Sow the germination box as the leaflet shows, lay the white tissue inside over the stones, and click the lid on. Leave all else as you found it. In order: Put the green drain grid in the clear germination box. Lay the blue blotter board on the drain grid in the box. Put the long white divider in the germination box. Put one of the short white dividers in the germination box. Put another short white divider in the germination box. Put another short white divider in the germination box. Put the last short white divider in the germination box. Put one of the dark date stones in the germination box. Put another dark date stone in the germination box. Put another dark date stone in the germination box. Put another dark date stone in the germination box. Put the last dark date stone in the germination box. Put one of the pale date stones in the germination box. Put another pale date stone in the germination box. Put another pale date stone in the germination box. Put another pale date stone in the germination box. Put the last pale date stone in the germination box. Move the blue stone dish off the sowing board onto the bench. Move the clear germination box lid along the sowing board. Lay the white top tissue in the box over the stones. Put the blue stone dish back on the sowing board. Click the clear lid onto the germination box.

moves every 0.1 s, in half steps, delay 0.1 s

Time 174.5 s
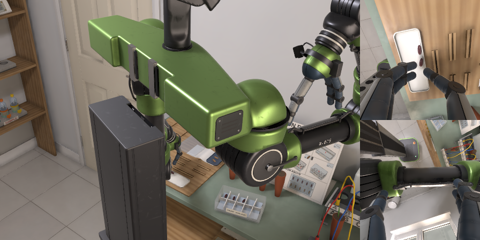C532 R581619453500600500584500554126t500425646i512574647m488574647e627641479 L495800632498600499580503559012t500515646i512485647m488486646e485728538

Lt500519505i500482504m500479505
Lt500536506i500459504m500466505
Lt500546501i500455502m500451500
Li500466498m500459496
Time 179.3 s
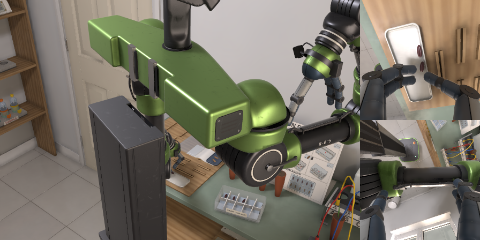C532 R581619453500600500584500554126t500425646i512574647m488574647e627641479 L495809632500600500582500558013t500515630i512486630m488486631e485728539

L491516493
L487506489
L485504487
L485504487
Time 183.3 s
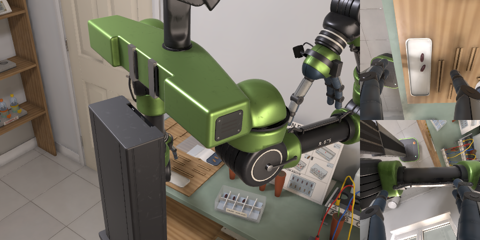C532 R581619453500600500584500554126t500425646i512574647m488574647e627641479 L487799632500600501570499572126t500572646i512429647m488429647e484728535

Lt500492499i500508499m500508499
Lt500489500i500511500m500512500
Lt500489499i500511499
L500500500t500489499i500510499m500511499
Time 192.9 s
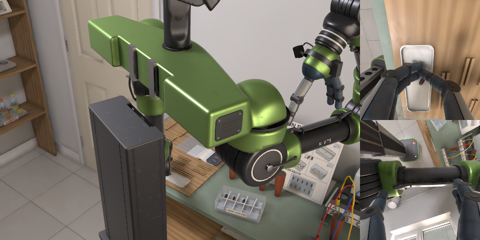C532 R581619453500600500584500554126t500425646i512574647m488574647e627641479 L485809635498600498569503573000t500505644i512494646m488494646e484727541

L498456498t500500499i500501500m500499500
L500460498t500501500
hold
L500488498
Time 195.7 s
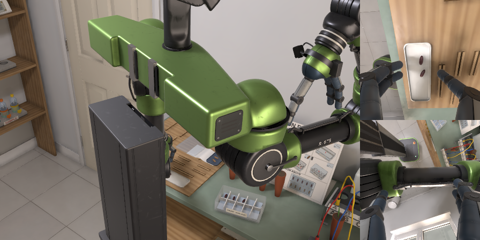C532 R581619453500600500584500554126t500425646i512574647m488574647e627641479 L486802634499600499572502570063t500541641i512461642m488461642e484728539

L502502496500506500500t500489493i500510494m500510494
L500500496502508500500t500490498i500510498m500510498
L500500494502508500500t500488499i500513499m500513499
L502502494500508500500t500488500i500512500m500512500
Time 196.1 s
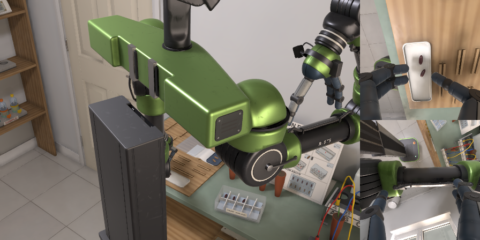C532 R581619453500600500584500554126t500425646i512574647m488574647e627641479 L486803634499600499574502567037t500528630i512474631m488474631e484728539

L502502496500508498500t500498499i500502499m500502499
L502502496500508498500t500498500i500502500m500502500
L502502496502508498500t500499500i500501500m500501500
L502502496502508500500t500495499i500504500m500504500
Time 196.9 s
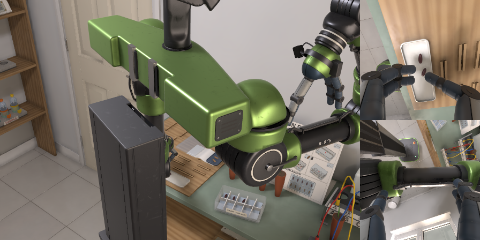C532 R581619453500600500584500554126t500425646i512574647m488574647e627641479 L487804633499600499580501559015t500517629i512485630m488484630e484728540

L500500496t500497499i500502499m500502499
L500500494500506498500i500502499m500502499
Lt500500501i500501500m500500501
L500500496500506498500i500499501
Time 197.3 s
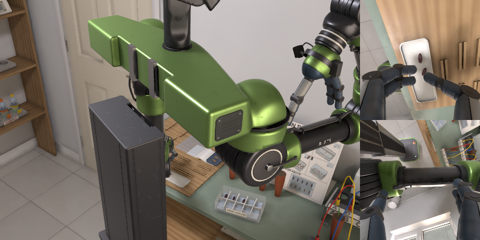C532 R581619453500600500584500554126t500425646i512574647m488574647e627641479 L487804633500600500582500557011t500514628i512486630m488486630e484728539

Li500499501
L500502496
L500500498500502500500
L500500498
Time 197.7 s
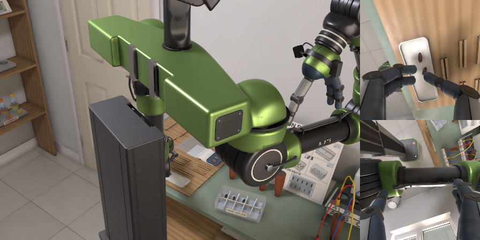C532 R581619453500600500584500554126t500425646i512574647m488574647e627641479 L487804632500600500583500555012t500515629i512486630m488486631e483728540

L500498498502504500500
hold
hold
L500500498500500500500
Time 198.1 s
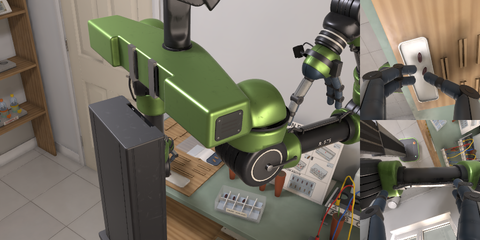C532 R581619453500600500584500554126t500425646i512574647m488574647e627641479 L487805632500600500584500554012t500515629i512486630m488486631e484728540

hold
hold
hold
L494508504500496500500
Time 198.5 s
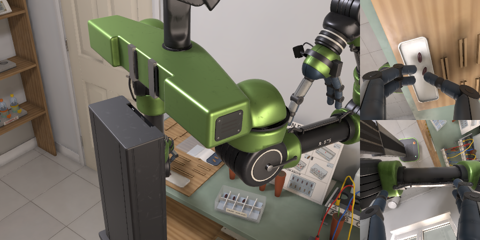C532 R581619453500600500584500554126t500425646i512574647m488574647e627641479 L487805632500600500584500554012t500515629i512486630m488486631e483728540

L489522511500490500500
L483536515500486500500
L481546517500486500500
L487542513500490500500
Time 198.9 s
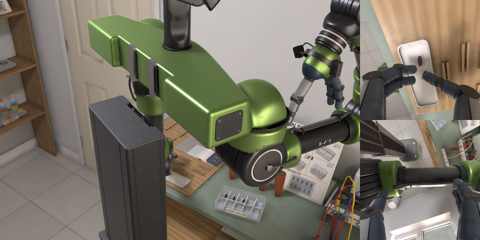C532 R581619453500600500584500554126t500425646i512574647m488574647e627641479 L486808634500600500582500557012t500515629i512486630m488486631e483727542

L492534507
L496520502
hold
hold
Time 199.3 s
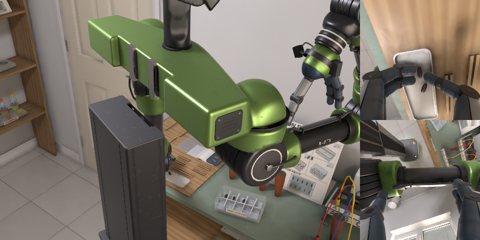C532 R581619453500600500584500554126t500425646i512574647m488574647e627641479 L484814636500600500579500561012t500515629i512486630m488486631e482726546

hold
hold
hold
Lt500495500i500505500m500505500
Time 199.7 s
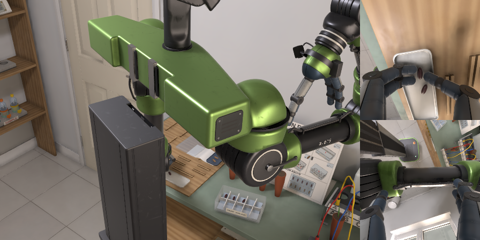C532 R581619453500600500584500554126t500425646i512574647m488574647e627641479 L484814636500600500579500561012t500515629i512486630m488486631e482726546

hold
Lm500505499
Lt500496500i500505500m500505499
Lt500501501i500500501m500503500
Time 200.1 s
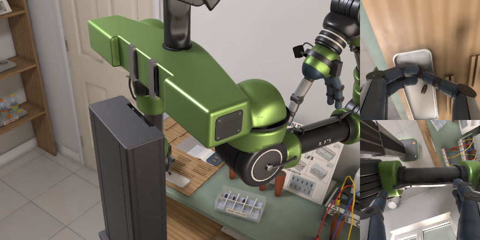C532 R581619453500600500584500554126t500425646i512574647m488574647e627641479 L484814636500600500579500561003t500511629i512490630m488490631e482726546

Lt500499499i500501499m500501499
Lm500500499
Lt500497499i500502499m500501500
L500496498m500501500
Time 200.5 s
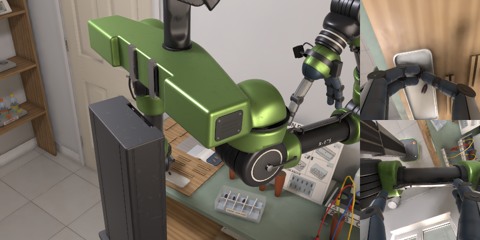C532 R581619453500600500584500554126t500425646i512574647m488574647e627641479 L484814636500600500579500561002t500510629i512491630m488491630e482726546

L500490498
L500480498
L498472498
L498464498
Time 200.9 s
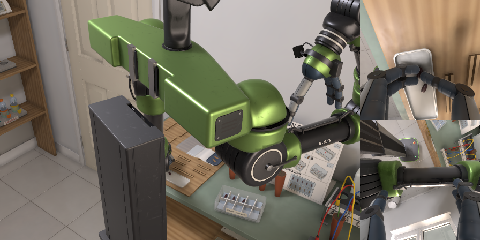C532 R581619453500600500584500554126t500425646i512574647m488574647e627641479 L485813636500600500579500561001t500509629i512491631m488491631e482727545

L498458498
L500460498
hold
hold
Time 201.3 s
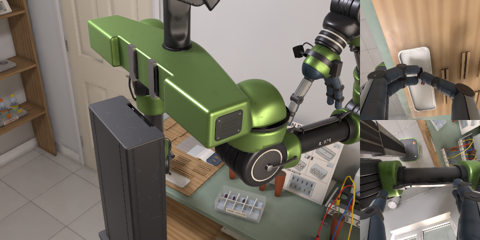C532 R581619453500600500584500554126t500425646i512574647m488574647e627641479 L484807636500600500579500561001t500509629i512491631m488491631e483727543

hold
hold
L515494489500504500500
L536490477500510500500
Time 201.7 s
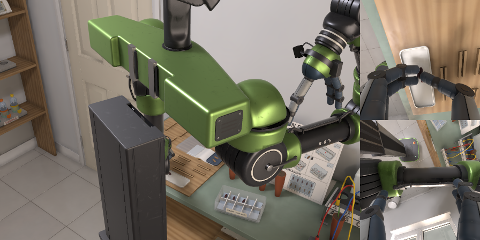C532 R581619453500600500584500554126t500425646i512574647m488574647e627641479 L485806636500600500579500561001t500509629i512491631m488491631e483727543

L569484459500522500500
L596478444500530500500
L615474431500536500500
L627472424500540500500
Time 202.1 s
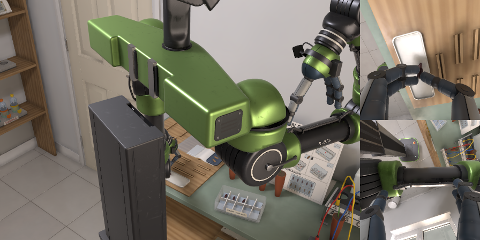C532 R581619453500600500584500554126t500425646i512574647m488574647e627641479 L496803630500600500586500551001t500509629i512491631m488491631e485728535

L632474422500542500500
L634476421500544498500
L634480421500544498500
L634482421498544498500
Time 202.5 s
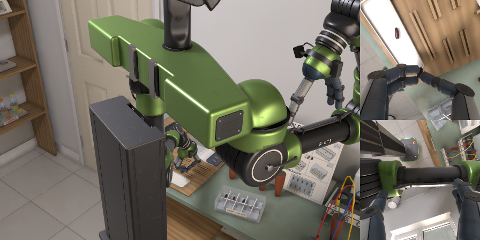C532 R582619453500600500584500554126t500425646i512574647m488574647e627641479 L515800619499600500595501532001t500509629i512491631m488491631e486728529

L636488421498542498500i500503498m500502499
L636492421498542498500
L636498421500542498500
L636500421500544498500
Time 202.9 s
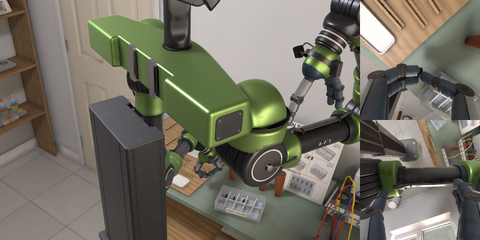C532 R581619453500600500584500554126t500425646i512574647m488574647e627641479 L538798606499600500600501508001t500509629i512491631m488491631e485728527

L636504421500544498500
L636508421498544498500
L633508424498542496500
L623508428498538496500
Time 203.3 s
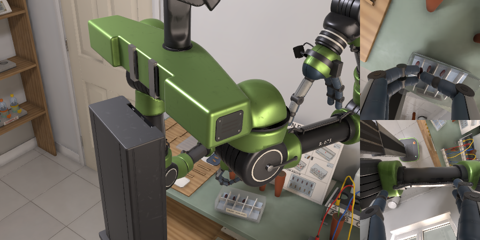C532 R582619453500600500584500554126t500425646i512574647m488574647e627641479 L560798593498600501598502483001t500509629i512491631m488491631e488728531

L598506442498530498500
L573504458500522498500
L542502477500514498500
L519500488
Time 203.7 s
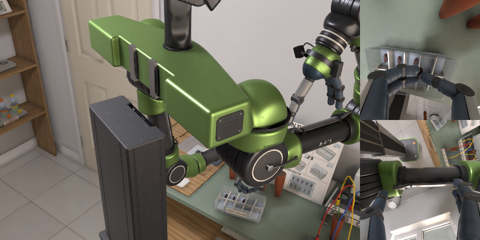C532 R582619453500600500584500554126t500425646i512574647m488574647e627641479 L579800582499600500593501463001t500509629i512491631m488491631e497727536

hold
hold
hold
hold
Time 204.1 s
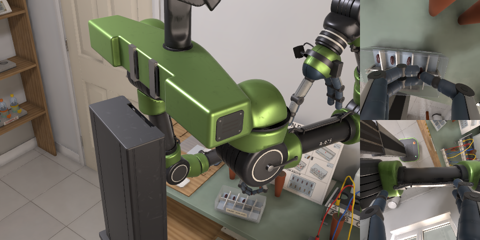C532 R582619453500600500584500554126t500425646i512574647m488574647e627641479 L581800582500600500592501461001t500509629i512491631m488491631e497727536

hold
L498520498
L496542496
L496554496
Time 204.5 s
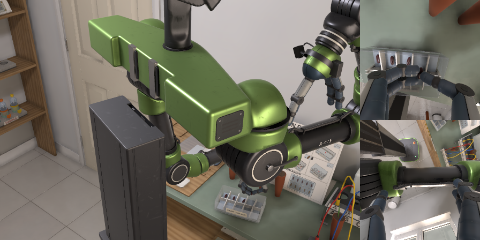C532 R582619453500600500584500554126t500425646i512574647m488574647e627641479 L581800582500600500592500462001t500509629i512491631m488491631e497727536

L496552498t500500501
L498534500
hold
hold
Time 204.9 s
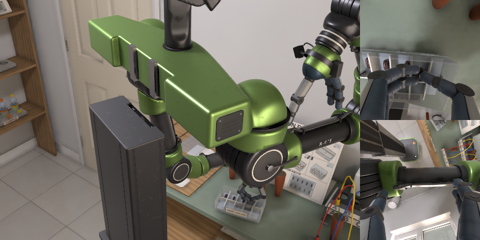C532 R582619453500600500584500554126t500425646i512574647m488574647e627641479 L580809581499600500592501461001t500510630i512491631m488491631e499727537

L498500498
Lt500498498
hold
Lt500499499i500501499m500501500
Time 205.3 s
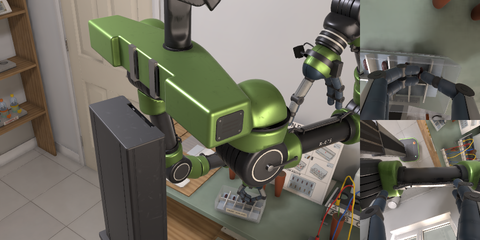C532 R582619453500600500584500554126t500425646i512574647m488574647e627641479 L580810582500600500592500462002t500510630i512491631m488491631e499727538

Lt500501501i500501500m500501500
Lt500502501i500498500m500498500
Lt500504501i500497500m500497500
Lt500505500i500495500m500495500
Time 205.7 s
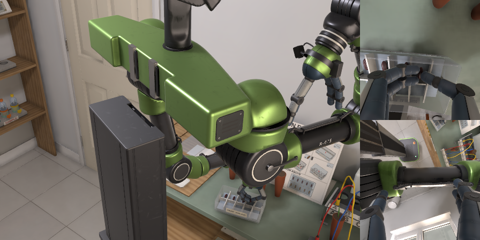C532 R582619453500600500584500554126t500425646i512574647m488574647e627641479 L580810581500600500592500462002t500510630i512491631m488491631e499727538

Lt500505500
hold
Lt500501500
L498486498
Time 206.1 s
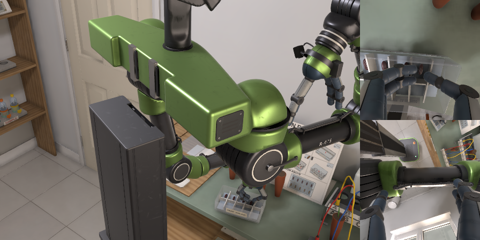C532 R582619453500600500584500554126t500425646i512574647m488574647e627641479 L580810581500600500592500462012t500516630i512486631m488486631e499727538

L498464500
L479444510500496500500t500500499m500500499
L444438528500488498500
L403446548500482500500
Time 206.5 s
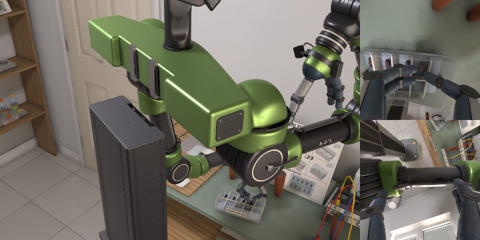C532 R582619453500600500584500554126t500425646i512574647m488574647e627641479 L580805582500600500592500462013t500516630i512486631m488486631e498727537

L373462564500476500500
L355476573500472500500
L349488576500470500500
L347494576500470502500
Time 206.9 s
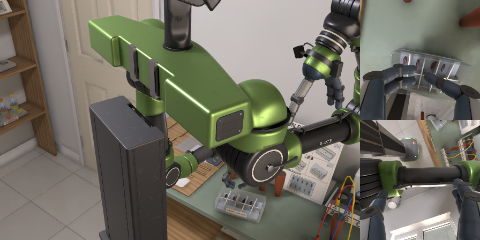C532 R581619453500600500584500554126t500425646i512574647m488574647e627641479 L559798593501600500597499475013t500516629i512486631m488486630e487728530

L347500576500472502500
L348506578500472502500
L348512578500470502500
L346518578500470502500
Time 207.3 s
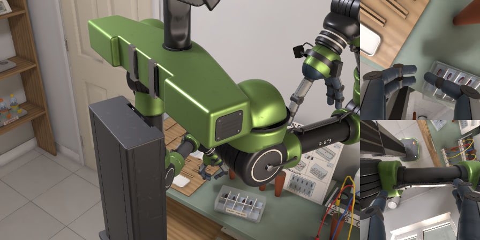C532 R582619453500600500584500554126t500425646i512574647m488574647e627641479 L537797604501600500599499490013t500516629i512486631m488486630e486728527

L346522578500470502500
L349524576500472502500
L355526573502472504500
L373524564502476504500
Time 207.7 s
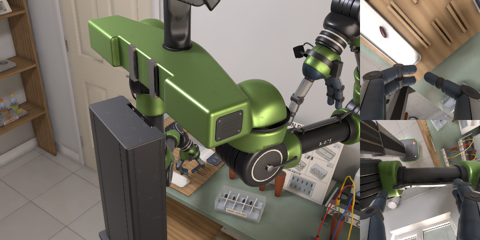C532 R581619453500600500584500554126t500425646i512574647m488574647e627641479 L513801617501600499600499507013t500516629i512486631m488486630e486728532

L398520550502480504500
L430512533500488502500
L461506517
hold
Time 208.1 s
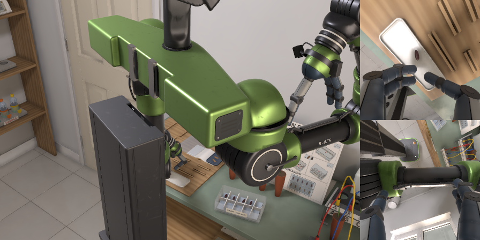C532 R581619453500600500584500554126t500425646i512574647m488574647e627641479 L494804626501600500598499519013t500516629i512486631m488486630e484728539

hold
hold
hold
L500510506t500501500i500498499m500498500
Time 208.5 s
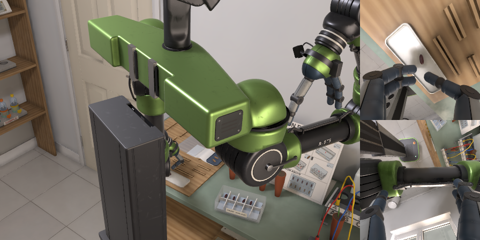C532 R581619453500600500584500554126t500425646i512574647m488574647e627641479 L492805627500600499598500519013t500516629i512486631m488486630e484727541

L499524512502502500500
L499538516i500498500
L499546516502504500500
L499542512
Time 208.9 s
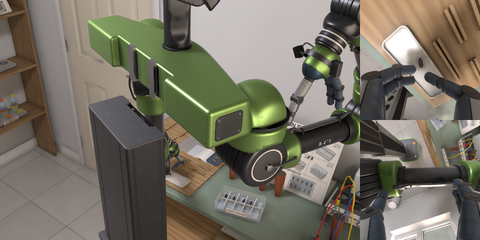C532 R581619453500600500584500554126t500425646i512574647m488574647e627641479 L492808629500600500598500519015t500517629i512484630m488485630e484727543

L498532506
L498518500
hold
hold
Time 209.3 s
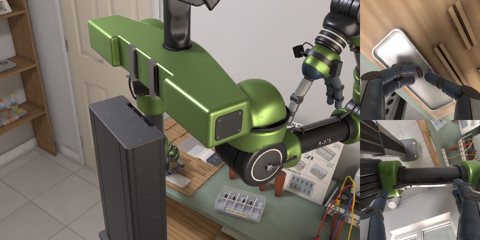C532 R581619453500600500584500554126t500425646i512574647m488574647e627641479 L492814631500600500598500517015t500517629i512484631m488484630e483726547

hold
L500500498
Lt500501501
Lt500496500i500505500m500505500
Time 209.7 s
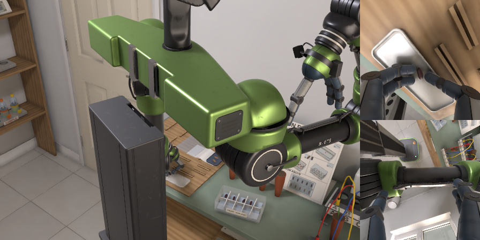C532 R581619453500600500584500554126t500425646i512574647m488574647e627641479 L492814631500600501598500517015t500516629i512484631m488484630e483726547

hold
Lt500496500i500505500
Lt500496501i500505500m500505500
Lt500496501i500505500m500505500
